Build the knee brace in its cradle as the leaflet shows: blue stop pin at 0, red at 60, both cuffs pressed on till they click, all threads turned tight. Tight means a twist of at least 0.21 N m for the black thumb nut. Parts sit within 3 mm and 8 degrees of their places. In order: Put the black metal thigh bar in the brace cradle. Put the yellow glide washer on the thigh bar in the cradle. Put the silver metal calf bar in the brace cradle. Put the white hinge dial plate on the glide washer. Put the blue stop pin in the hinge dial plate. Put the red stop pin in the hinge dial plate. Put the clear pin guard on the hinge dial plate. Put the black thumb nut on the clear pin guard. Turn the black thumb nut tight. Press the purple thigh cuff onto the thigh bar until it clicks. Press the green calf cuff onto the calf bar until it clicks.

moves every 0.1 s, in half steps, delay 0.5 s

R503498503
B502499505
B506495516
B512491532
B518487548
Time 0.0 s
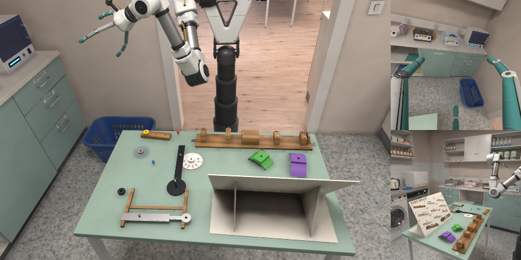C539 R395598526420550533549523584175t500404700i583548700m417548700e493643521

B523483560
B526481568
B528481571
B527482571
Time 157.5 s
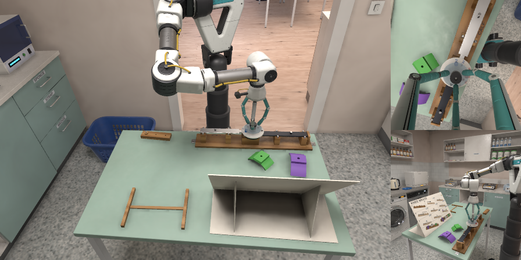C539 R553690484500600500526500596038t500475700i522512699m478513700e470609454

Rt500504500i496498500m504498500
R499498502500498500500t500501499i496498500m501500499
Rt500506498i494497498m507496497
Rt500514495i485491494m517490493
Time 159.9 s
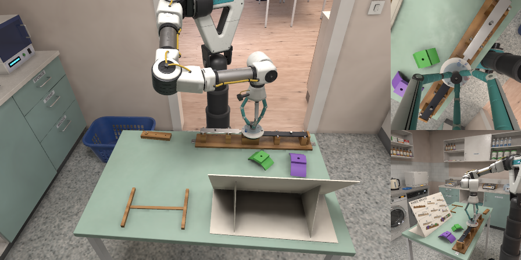C539 R553690484499600500504500600023t500483699i518506699m486512699e470608454

R501498503500528500500i468498489m518473489
R501498503500528500500
R501498503500526500500
R501498503500524500500
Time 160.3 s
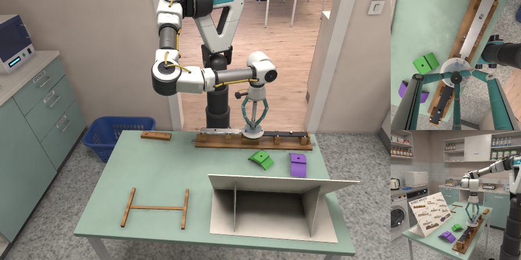C539 R553690484500600500525500597023t500483699i518506699m486512699e470609454

R503498503499522502500
R503498503499520502500
R503498503500518500500
R501498503500516500500
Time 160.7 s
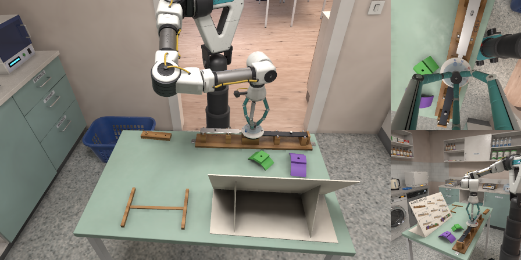C539 R553690484500600500539500592023t500483699i516509699m484510699e469610455

hold
hold
hold
Rm519474489
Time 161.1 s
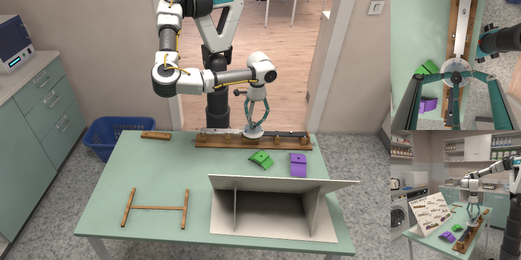C539 R553690484499600500549500587023t500483699i516509699m485510699e470611455

hold
hold
Rt500510497i485497495m511488495
Rt500501500i500500501m501500500
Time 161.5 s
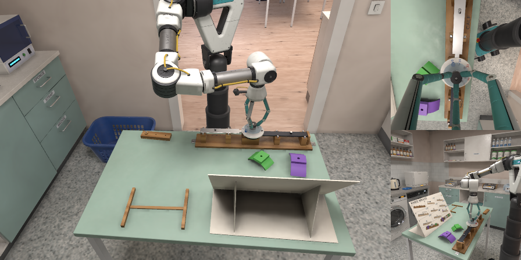C539 R553690484499600500554500584023t500483699i516509699m485510699e469612455

Rt500499500i501501500m499501500
R500498504t500499500m498500500
Rt500498500i500502500m498500500
Rt500498500i501502500m498500500
Rt500495500i504502500m496502500
Ri503502500m496501500
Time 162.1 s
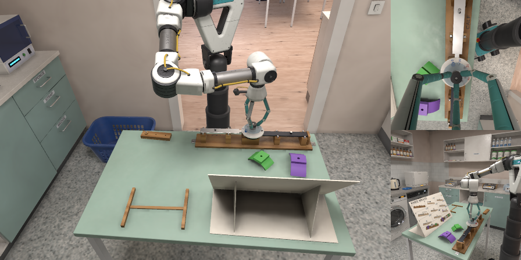C539 R553689484499600500555500584026t500482699i518509699m484511699e469612455

Ri502501500
hold
hold
hold
R501494503
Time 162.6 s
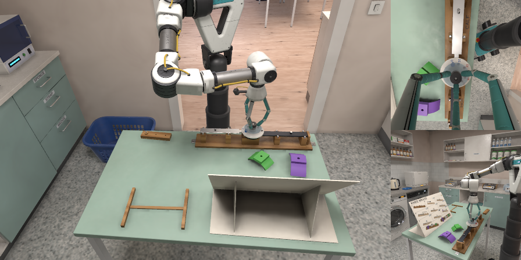C539 R553690484499600500555500583032t500478699i520512699m481512700e469612456

R502486501498498499500t500497500i503502500m498502500
R505464498497492497500t500491500i508504500m493504500
R511442494492482492500t500488500i510506500m490506500
R525430482482466482500
R538432470471452471500e475448483
R551448460459440464500
R556462454451434460500
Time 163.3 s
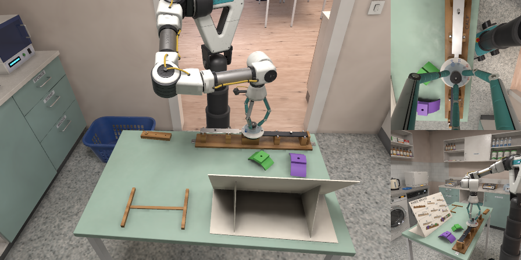C539 R553689484499600500555500583037t500475699i521513699m478513700e469612455

R563476452445428466500
R565486447443424476500
R573494444447418491500e510460491
R578502437451416508500e529450486
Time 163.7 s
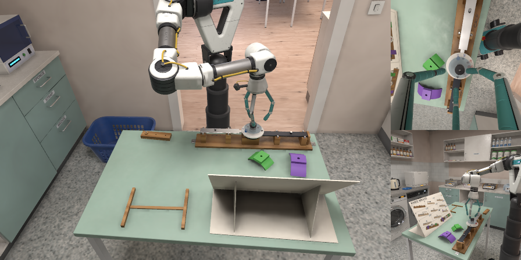C539 R555681481506600495545502589060t500463699i531518699m468518700e468606453

R581510434455414520500e551446486
R581518434460414529500e565448490
R581526436471416538500
R579532435483418547500
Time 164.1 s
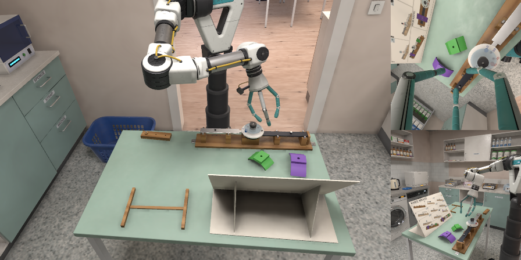C539 R567675471532591474508525597061t500463699i532519699m468519700e464601452

R575540438499422556500
R572548441510424560500
R564558451521430559500
R556568458525434554500
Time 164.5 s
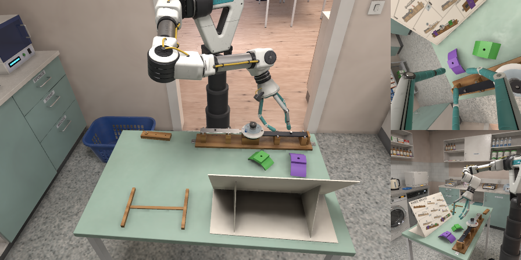C539 R579676460539586469463546581061t500463699i532519699m468519700e471593450

R540576471524444542500
R527578483519454527500
R512560492511468515500
R503536497
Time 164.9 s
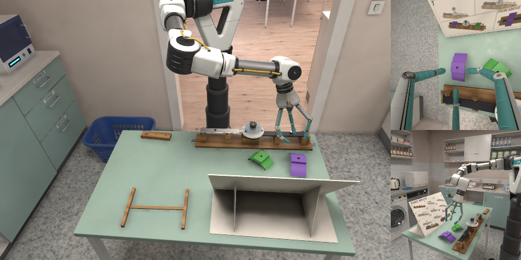C539 R589682452528593477426536557061t500463699i532519699m468519700e489588451

hold
hold
hold
hold
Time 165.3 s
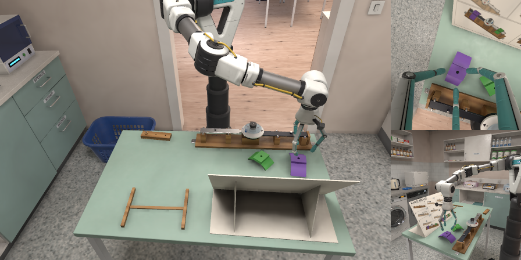C539 R596695446503600497404503527061t500463699i532519699m468519700e510596458

hold
hold
hold
R500510504
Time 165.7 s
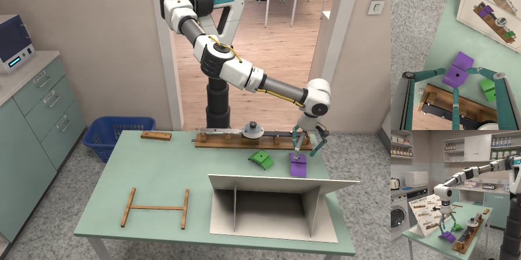C539 R596700445500600500402500519061t500463699i532519699m468519700e513599460

R498522504500502500500
R498532506
R498530504
R500528504
R501524503
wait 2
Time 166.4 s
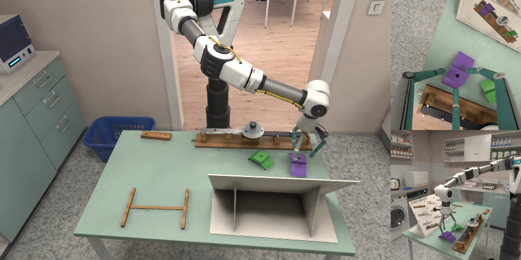C539 R596702445500600500402500520061t500463699i532519699m468519700e513600461

hold
Rt500502500i498499500m502498500
Rt500504500i496497500m504497500
Rt500504500m504497500
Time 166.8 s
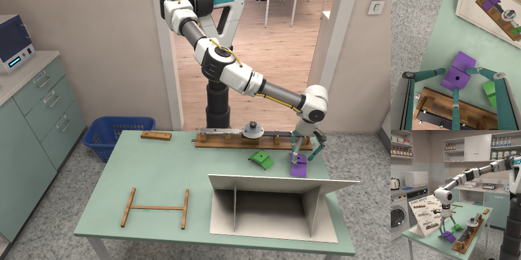C539 R596707446500600500402500520061t500463699i532519699m468519700e514603462

Rt500504500i496497500m505498500
Rt500504500i496498500m505498500
Rt500504500i496498500m505498500
Rt500504500i499500500m501500500
Ri496498499m505497499
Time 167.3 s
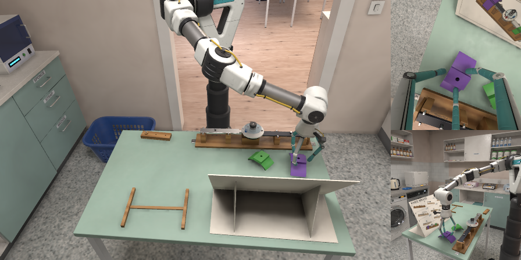C539 R596707445500600500402500520055t500465699i529517699m470517700e514603462

Rt500510498i485492496m515491496
Rt500517495i476486492m525485491
Rt500520494i473485491m528484490
Rm527485490
Rt500518495
Ri473486491
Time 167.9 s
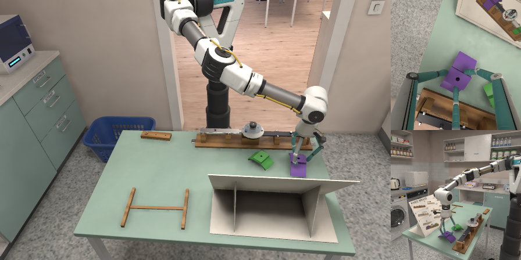C539 R596707445500600500402500520047t500471699i527515700m474515700e514603462

hold
hold
R500478504
R501454507500498500500
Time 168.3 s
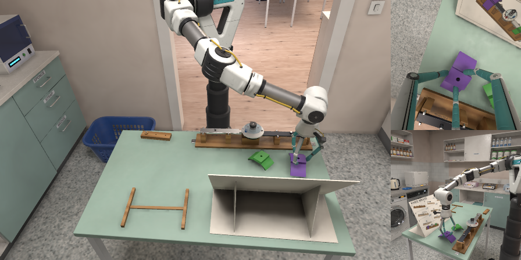C539 R596707445500600500402500520043t500473698i525514699m476514699e514603462

R501422520
R503402536499496502500t500517495m527486490
R501398565501492503500
R503404592501490503500
R502430616501490503500
R503458629501490503500
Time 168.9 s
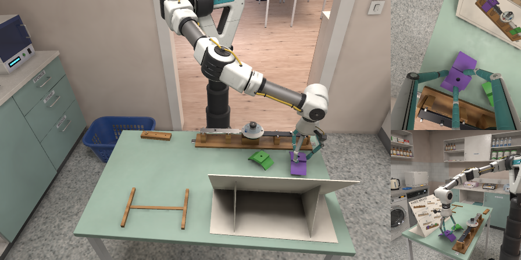C539 R596704446500600500402500520043t500473698i525514699m476514699e513602462

R502498631501492503500
R502530620501492503500
R502554590i472487490m528486490
R501560556
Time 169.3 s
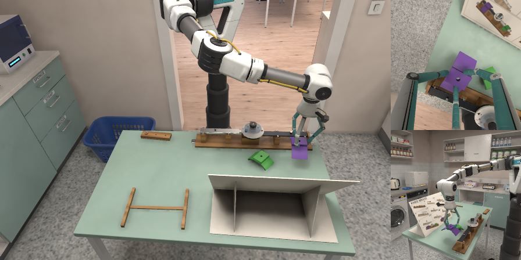C539 R597688456500600500401500516042t500473698i525514699m476514699e511593458

R500546526
R502526512500498500500
hold
hold
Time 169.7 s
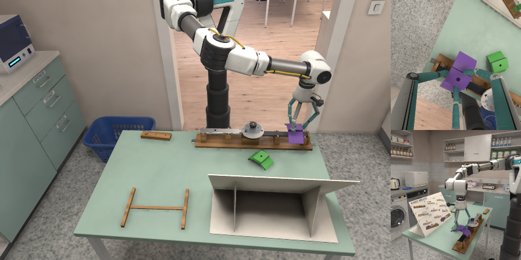C539 R597688475499600500401499511042t500473698i525514699m476514699e513591459

hold
Rt500516496m528487490
hold
hold
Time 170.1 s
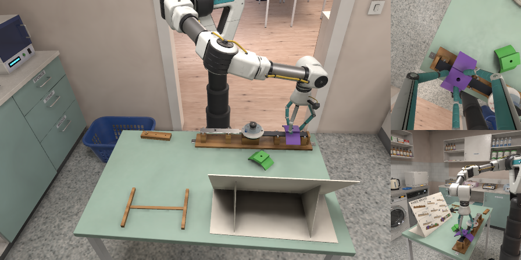C539 R597695480498600500401498510042t500474698i525515699m476514699e516596461

hold
R499504502
R498510499
R498514499499500502500
R500516500
R501516503
R501514503i471487490m529488490
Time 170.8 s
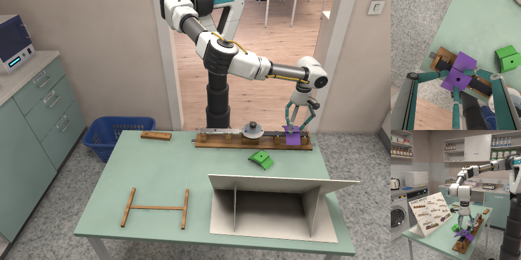C539 R597696480498600500400498510042t500474698i525515699m476515699e516596461

R501510503
hold
Ri472488491m528488491
hold
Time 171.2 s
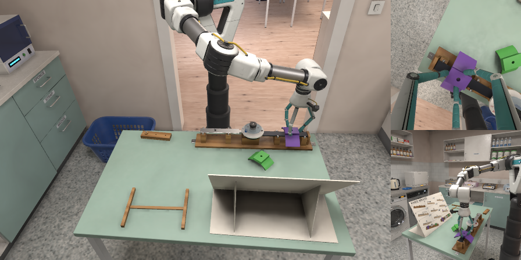C539 R597698479498600500400498510042t500474698i525515699m476515699e516597461

hold
hold
hold
R499510502500502500500
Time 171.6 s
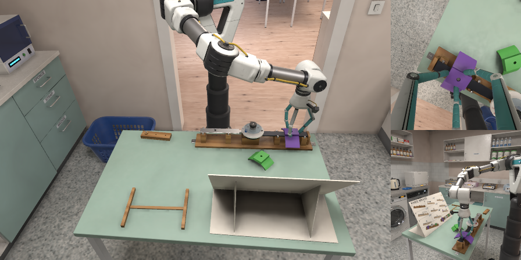C539 R597699479498600500400498509043t500474698i525515699m476515699e516598462

R499516502
R499522502t500515496i471489490
R499528502499502502500
R499530502t500517495i474485491m526484491
R499530502
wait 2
R497520501
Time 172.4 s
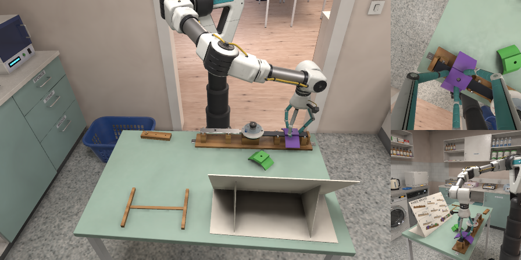C539 R597699480498600500401498510042t500474698i525515699m476515699e517598462

R497510501
R499502502
R499494502
R499492502
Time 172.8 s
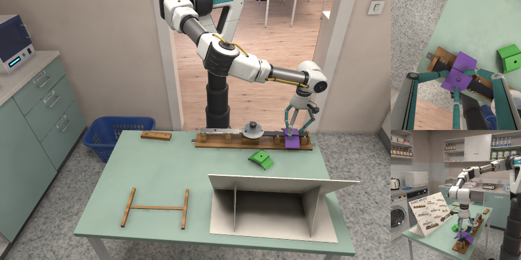C539 R597700480496600500401496511043t500475698i526515698m477516698e518599463

R499490502
R499490502
hold
hold
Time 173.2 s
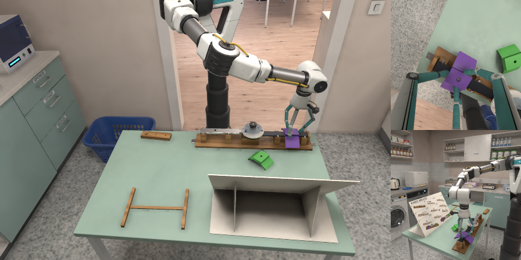C539 R597700480496600500401496511042t500474698i526514698m476515698e517599463

hold
hold
hold
hold
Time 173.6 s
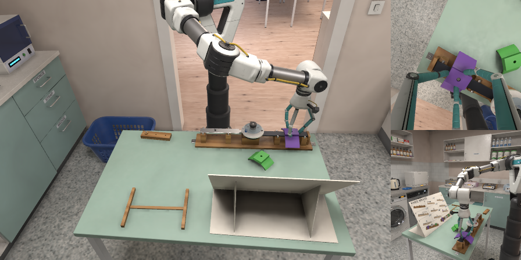C539 R597699480497600500401497511042t500474698i525514698m476515699e517598462

R499500502
R499504502
hold
Rt500512497i480489495m520489494
Rt500504499i493496498m507496498
Rt500499500i501500500m499500500
Rt500499500i501501500m499501500
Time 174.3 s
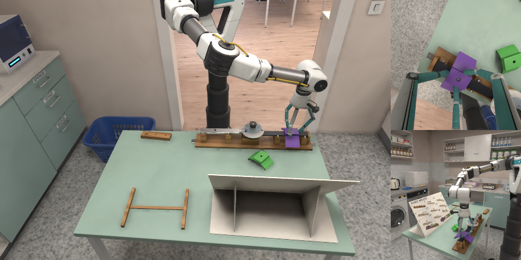C539 R597699480497600500401497511042t500474698i525514698m476515699e516598462

R501500503t500499500i501501500m499501500
Rt500499500i502501500m499501500
Rt500495500i504503500m496503500
Rt500494501m495503500
Rt500495501m496502500
Rt500497501
hold
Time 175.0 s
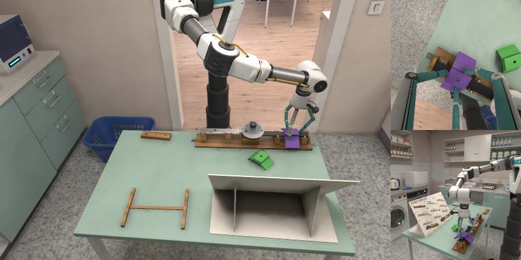C539 R597700479497600500401497511048t500471698i527515699m473516699e517598462

Rt500498501i500501501
Rt500498501
Rt500498501
hold
hold
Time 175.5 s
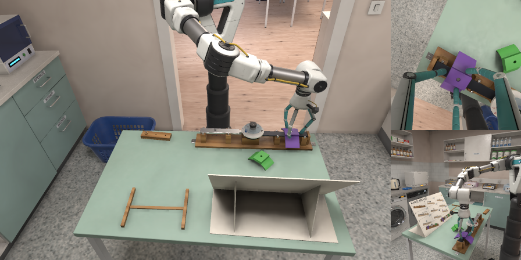C539 R597700480497600500401497511058t500465699i531518699m469518699e517598462

R501496503t500498500
R499488502500498500500t500496500i501500499m499500500
R491466496498494495500i501500499
R479446489493486486500t500499500i501500500
R451442473482474471500t500501500
R422450459470462457500t500502500
R397466445461446458500
R381478436460432471500e338440453
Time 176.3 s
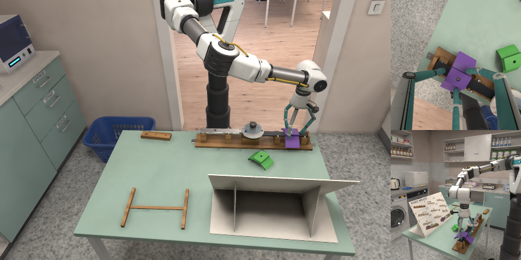C539 R597699480497600500401497510061t500462700i531518699m468518699e516598462

R377494430469424496500e370442470
R382510423483422521500e405446483
R398528423504426543500e451470493
R416542426522436552500
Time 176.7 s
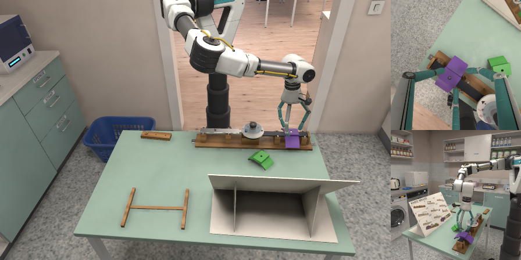C539 R590691474514599489401513495062t500462700i532519699m468518699e504591455

R440556445528450546500
R462562465526464532500
R480548485
hold
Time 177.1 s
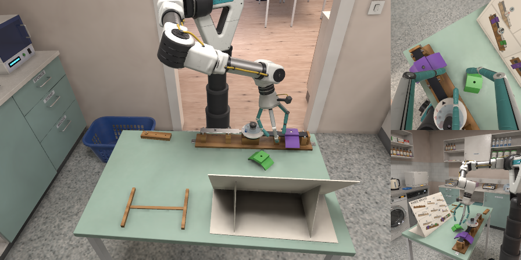C539 R571690462522596482412512455061t500463700i532519700m468518699e481582449

R497508501501496503500
hold
hold
hold
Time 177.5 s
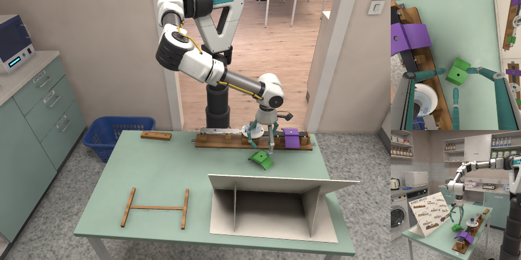C539 R560699454502600499426501433061t500463700i532519700m468518699e480583449

hold
hold
hold
R502512501
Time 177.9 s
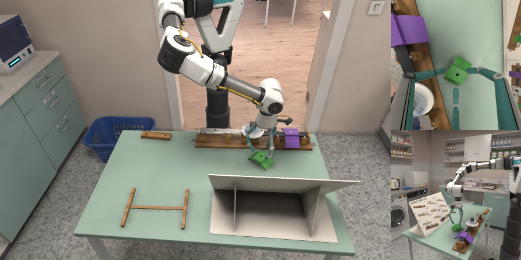C539 R559702454500600500427500431061t500463700i532519700m468518699e481586449

R502524501499500502500
R501532503
R501530503
R499528502
R499524502
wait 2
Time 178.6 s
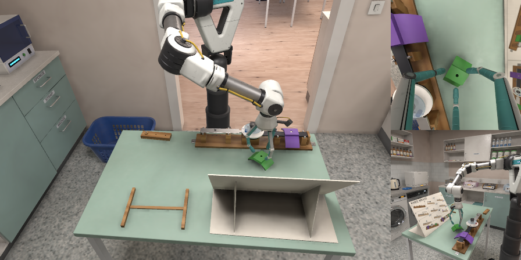C539 R559704454500600500427500431061t500463700i532519700m468518699e481587449

hold
Rt500503500i498499500m502499501
Rt500505500i496497500m504498501
Rt500505500i496497500m504498500
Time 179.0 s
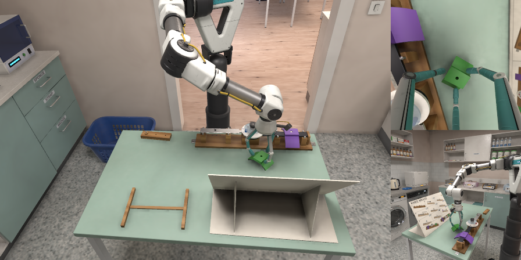C539 R559709453499600500427500431061t500463700i532519700m468518699e483590450

Rt500505500i496497500m505497500
Rt500505500i495498500m505497500
Rt500505500i495498500
Rt500501500i499500500m501499500
Rt500508498i490494497m511494497
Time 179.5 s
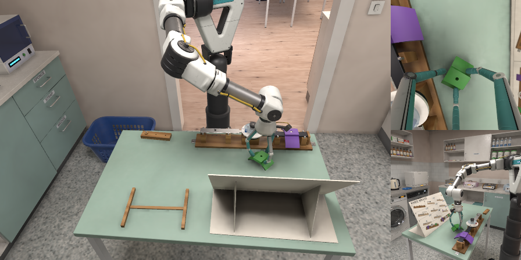C539 R559709453499600500428500431057t500465700i530518700m470518700e483591450

Rt500516495i480488493m521488493
Rt500522493i473484490m528484490
Rt500520494
Rt500518495
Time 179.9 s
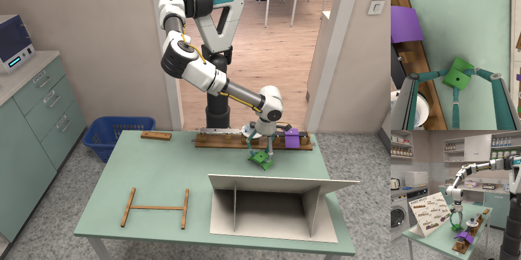C539 R559709454499600500428500431047t500471700i526515700m474515700e483591450

Ri473485491
hold
hold
R501474503500504500500
R500444504500506500500
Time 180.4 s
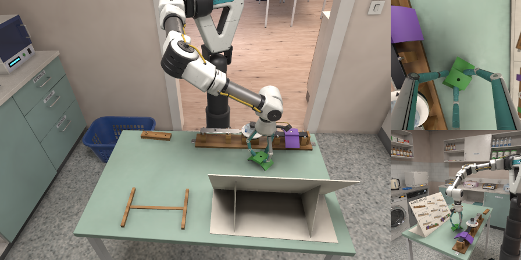C539 R559709453499600500428500431042t500474698i525514699m476514699e483591450

R494404508500514500500
R485376515500522500500e463420489
R470360525499530502500
R457356536499538502500i473486491m527486490
R437364548499542502500
R421376560501546503500
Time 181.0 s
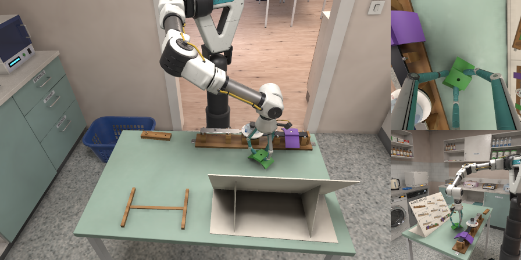C539 R559705454500600500426500433042t500474698i525514699m476514699e482589450

R403400573501548503500
R390424582501550503500
R380458591501550503500e395466517
R377490594501550503500e399484519
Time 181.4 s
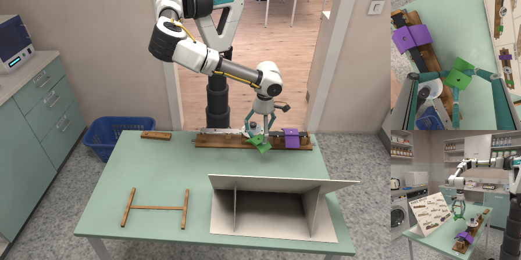C539 R554684457500600499416499446042t500474698i525514699m476514699e476576448

R380528591501548503500e411508517
R390562584500546504500
R411594569501540503500
R432614554501534503500
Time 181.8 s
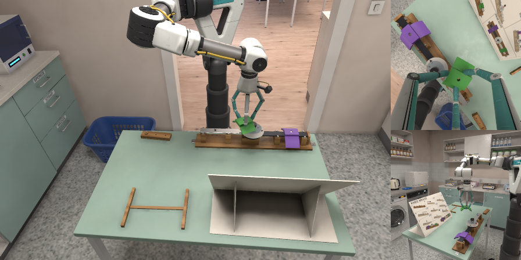C539 R539668468499600500405499469042t500474698i525514699m476514699e461565450

R457614536501526503500i472487490m528486490e487574499
R476600522501518503500e503560497
R491566511e503538497
hold
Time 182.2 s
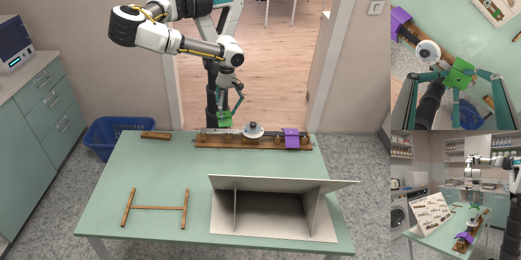C539 R520673482499600500400499495042t500474698i525514699m476514699e447564453

hold
hold
hold
hold
